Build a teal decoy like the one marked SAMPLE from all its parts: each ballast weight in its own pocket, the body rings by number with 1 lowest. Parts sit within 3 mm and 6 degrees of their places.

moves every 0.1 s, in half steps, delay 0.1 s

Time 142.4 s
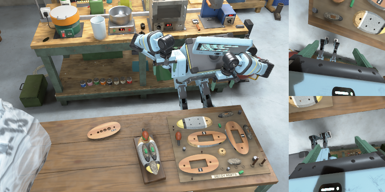C548 R525735514500600500402500480110e485719567 L613758501500600500402500480110e679739522

hold
R500496500 L500496500
R500486502e503482508 L500486502e498488502
R500472502e503468510 L500472502e497474506
R499460504498500500500e501460506 L500460502e497462508
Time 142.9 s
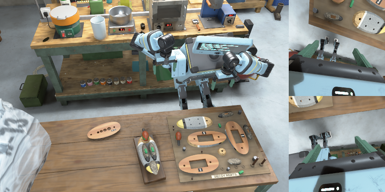C548 R525733514500600500402500481110e486718568 L613756501500600500402500481110e679738523

R500454502e502458502 L500452502498500500500e495456509
R500450500e504456501 L500450500e494452511
R500456500e502460498 L500456500e495458509
R500460500e502460500 L500460500e497460508
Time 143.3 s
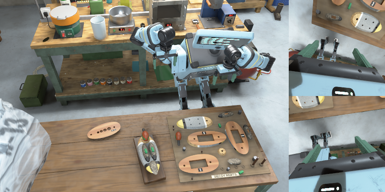C548 R525721514501600499402500480110e486706569 L613744501500600499402499480110e677726525

R500462500e502460502 L500462500e497460508
R500464500e500462502 L500462500e497462506
R500462500e500460500 L500462500e497462506
R500458498e502458500 L500458500e497458508
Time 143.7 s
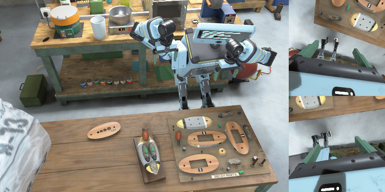C548 R525714515501600499402500480110e487700569 L613736501500600499402499481110e677719526

R500458500e502458500 L500458498e497458508
R500458500e502460500 L500460500e497460508
R500462500e500462500 L500462500e497462506
R500462500e500460500 L500462500e497460506
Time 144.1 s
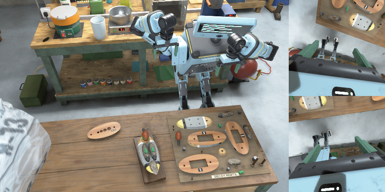C548 R525704514501600499402500480110e487691569 L613727501500600499402499481110e676710528

R500462498e500460500 L500462498e497460506
R500468498e498462498 L500468498e499464504
R500480498e494470499 L500482498502500500500e502474502
R501494496502500500500
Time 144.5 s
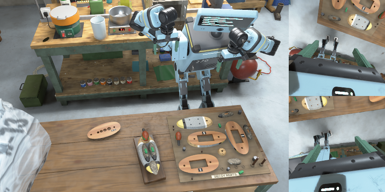C548 R525697514501600499402500480110e487682569 L613720501500600499402499481110e676702529

L500502498
hold
hold
R500498502
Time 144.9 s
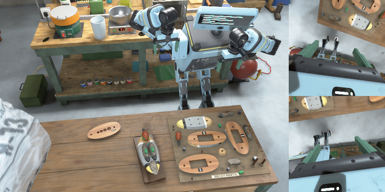C548 R525697513500600500402500480110e487680569 L613720501500600500402500481110e676701529

hold
B502498495
B505494487
B509489478
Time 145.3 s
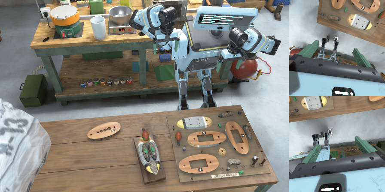C548 R523697514500600500402500482110e485680570 L611720500499600499402499482110e674700527

L496500497 B513485470
B516481462
B519476454
B522473447
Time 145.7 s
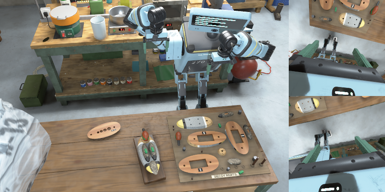C548 R509697515500600500400500491110e478680573 L595720493499600500400499492110e663700517

B524470441
B526467435
B527464430
B528463428
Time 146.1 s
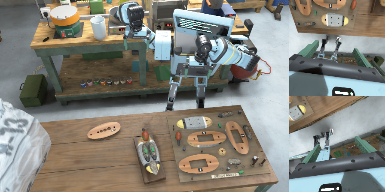C548 R481697522500600500401500510110e463680584 L562720484499600500401499510110e635700495

B529461425
B530460423
B530461423
B530461423
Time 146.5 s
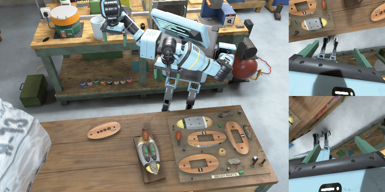C548 R449697538501600500406501533110e446680602 L519720482499600500406500533110e594700477

B529462426
B528463429
B527465432
B525468436
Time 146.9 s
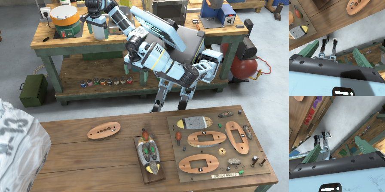C548 R423697560501600500415501553110e434680623 L478720490500600500415500553110e549700467

B523471442
B520475450
B517479457
B514482464
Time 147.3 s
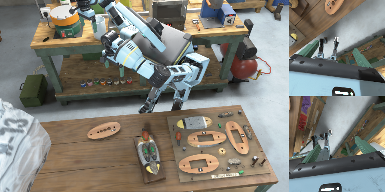C548 R406697582501600500427501568110e428680645 L447720503500600500427500568110e508700468

B511486472
B508491482
B505495490
hold
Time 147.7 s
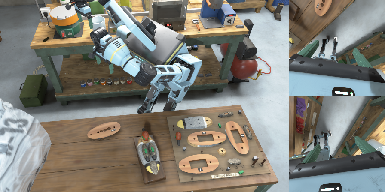C548 R401697590501600500431501572110e427680651 L437720508500600500431500572110e496700470

hold
hold
hold
hold
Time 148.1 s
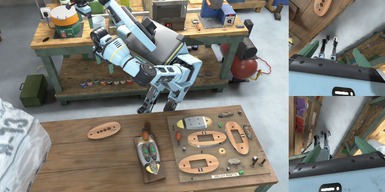C548 R401697590500600500431500572110e427680651 L438720508499600500431499572110e495700470

L509492493e513486494
L523486483500500500485e531472484
L545500466e554472459
L565524451500500500481e580476436
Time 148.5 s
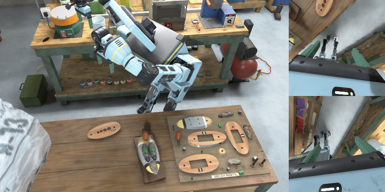C548 R401697590500600500431500572110e427680651 L441718506499600500431500572096e499697468

L575538440e595480430
L580544436502502500488e593500430
L581548441e584524433
L579550440500500498488e581534439
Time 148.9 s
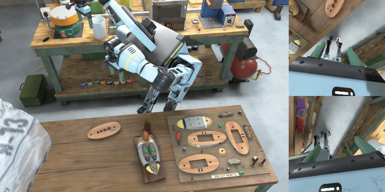C548 R401697590500600500431501572110e427680651 L460728491499600500432499573071e522696450

L579548438
L579546438500500498487
L579546440
L579548440500502498488
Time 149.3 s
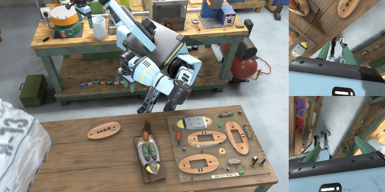C548 R401697590500600500431501572110e427680651 L475738479499600500431499573046e536703441

L579548438
L579548438500500500495e599542484
L579548440e604540492
L581548441
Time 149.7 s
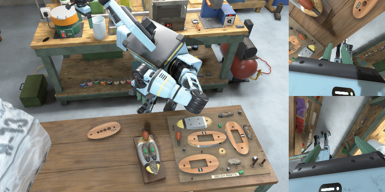C548 R401697590500600500431501572110e427680651 L494750464499600500432499573029e564716434

L579548438498502498500
L579546438
L579548440500500498500
L581548441
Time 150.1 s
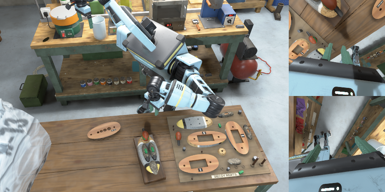C548 R401697590500600500431501572110e427680651 L510759452499600500433500574029e580724436

L579546440
L579548440
L579548438
L581548439
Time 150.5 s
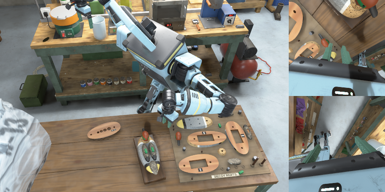C548 R401697590500600500431501572110e427680651 L527770439500600500433499574029e600732444

L579548440500502500500
L577550442
L572552445
Re500500500 L565552453e530514530
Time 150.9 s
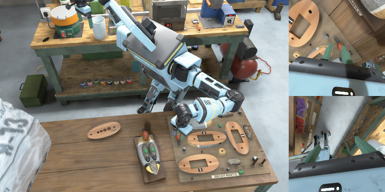C548 R401697590500600500431501572110e427680651 L546782424499600501433499574029e616736457

L543544470
L518532484
L507520493498500498500
L502508498
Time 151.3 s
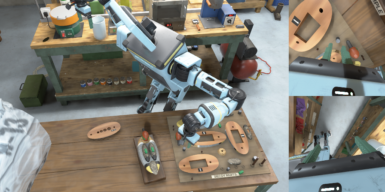C548 R401697590500600500431500572110e427680651 L552790419500600500433500574029e618738460

hold
hold
hold
L490506497
L484514496500502502500
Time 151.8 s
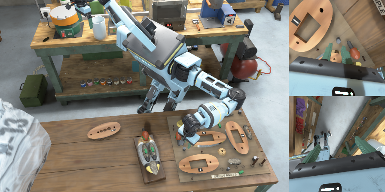C548 R401697590500600500431500572110e427680651 L552790419500600500433500574029e618738460

L488528496
L496538499
L500536500
L500526500
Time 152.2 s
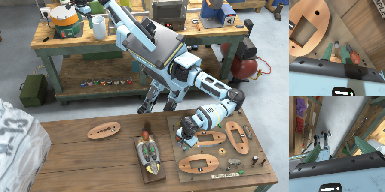C548 R401697590500600500431500572110e427680651 L550796418499600500434500575029e617738458

L500516500
hold
hold
L500500500500500500481
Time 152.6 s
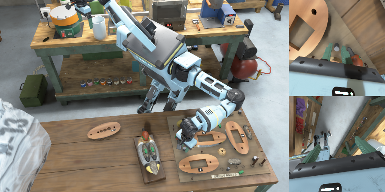C548 R401697590500600500431500572110e427680651 L550800418499600500434500575029e617738458

hold
hold
hold
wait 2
L500484500
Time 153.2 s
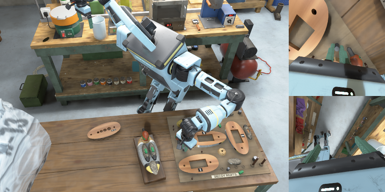C548 R401697590500600500431500572110e427680651 L550800418499600500434500575016e617738458

L496468501
L478458515500502500500
L455458530500504500500
L433470545500506500500
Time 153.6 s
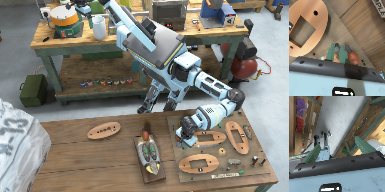C548 R401697590500600500431500572110e427680651 L547793421499600500435500576016e615737456

L418486553500508500500
L413496559500510500500
L413498559500508500500
L413500557500508500500e428492450
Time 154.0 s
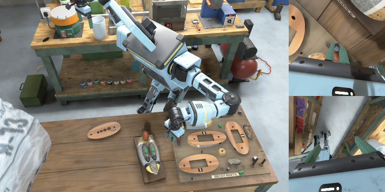C548 R401697590500600500431500572110e427680651 L531790431499600499439500579016e607736449

L409500556502508500500e420484450
L408498552500508502500
L407498547500508502500
L405500541500508500500
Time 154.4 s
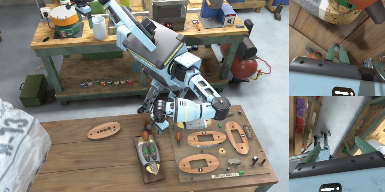C548 R401697590500600500431500572110e427680651 L509790445499600499444501583016e584734436

L402500535500506500500
L401500529500506500500
L400498524500508502500e392492489
L397498518500508502500e398490496
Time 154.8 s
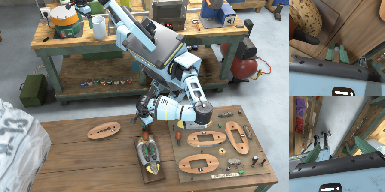C548 R401697590500600500431500572110e427680651 L491790451500600499448501585016e565733432

L395498512500508502500e396494504
L396500506500508500500e400498510
L397500500500508500500e403500517
L396500494500508502500e406502523
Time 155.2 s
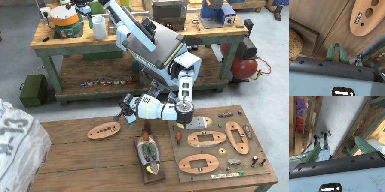C548 R401697590500600500431500572110e427680651 L468789454500600500453500588016e542732433

L394500491500508502500e407502529
L394500489500506502500e408502536
L396502490500508500500
L404506491498508500500
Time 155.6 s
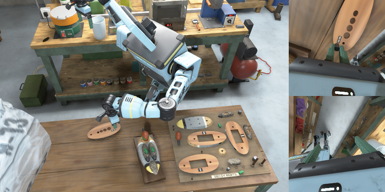C548 R401697590500600500431500572110e427680651 L442789453500600500459500591016e515732442

L416512492498506502500
L445518492500504502500
L473522494500504502500
L491516495
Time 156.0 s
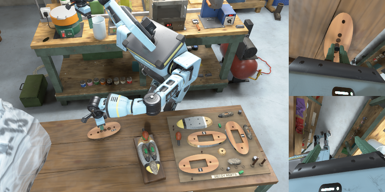C548 R401697590500600500431500572110e427680651 L427792452500600500462500593016e504735449

L496506497
hold
hold
hold
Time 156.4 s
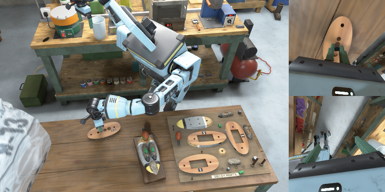C548 R401697590500600500431500572110e427680651 L425794452499600500463500593016e503736450

hold
hold
hold
L502500498
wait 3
L499506506
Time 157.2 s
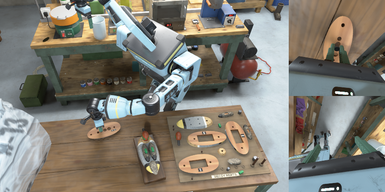C548 R401697590500600500431500572110e427680651 L426794451499600500463500593016e503736450

L501510508
L501514506500498502500
L500514502
L500514500500500500500
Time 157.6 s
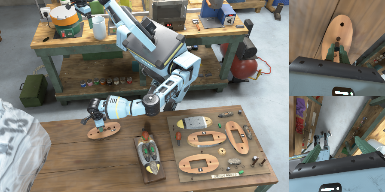C548 R401697590500600500431500572110e427680651 L426797453499600500462500593016e504738450

L500512500
L500514500
L500514500
L500508500
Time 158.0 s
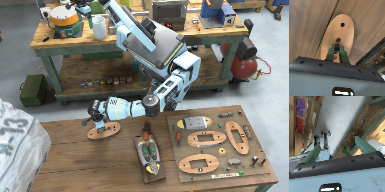C548 R401697590500600500431500572110e427680651 L426800452499600500463500593016e503739450

hold
L500500500
hold
L500500500500500500515
L500500500500500500510
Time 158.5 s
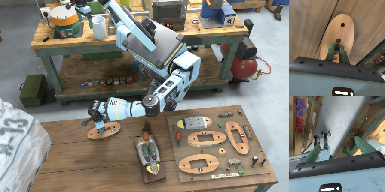C548 R401697590500600500431500572110e427680651 L426800452499600500463500593023e503740450

hold
hold
L500498500
L500484500
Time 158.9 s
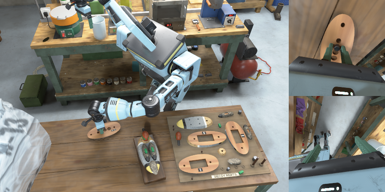C548 R401697590500600500431500572110e427680651 L426800452499600500463500593026e503740450

L500464500e502474498
L500434500
L500412500
L502398500
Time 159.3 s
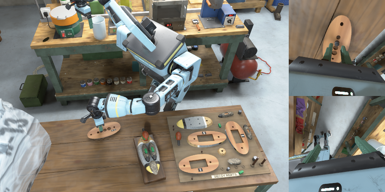C548 R401697590500600500431500572110e427680651 L426789452499600499463500593026e504735450

L508396499
L529400496e526446489
L555418494e550452473
L583448487e577470456
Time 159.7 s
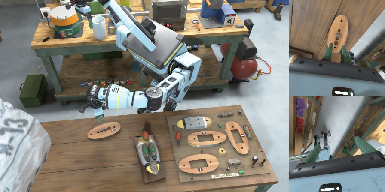C548 R401697590500600500431501572110e427680651 L430768452499600499463500593026e506724449

L601480486e594490451
L609498487
L611510489
L611512489
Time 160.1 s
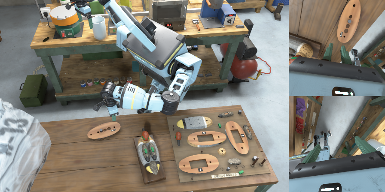C548 R401697590500600500431501572110e427680651 L452763449498600499463500593026e526720439

L609512487
L609512487e607510483
L609512487e608508491
L611510485
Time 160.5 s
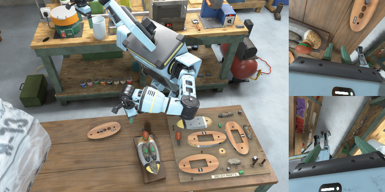C548 R401697590500600500431501572110e427680651 L479766446498600499463500593026e555723432

L609512483
L608512479
L609512475
L607510473
